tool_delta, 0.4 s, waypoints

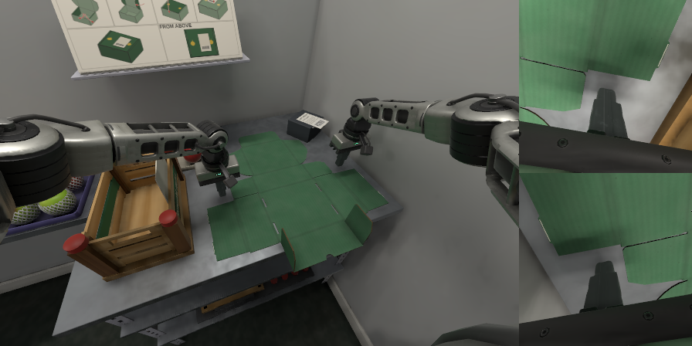R 287 465 527, -3 100 8, -94 0 -33, 0. L -115 465 389, -2 100 5, -94 0 -33, 0. Base. Head -11 45. Camera 500, 0 70 71, 100 0 0

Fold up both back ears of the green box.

R500504511500500500500 L501494511 B500500500 E500500
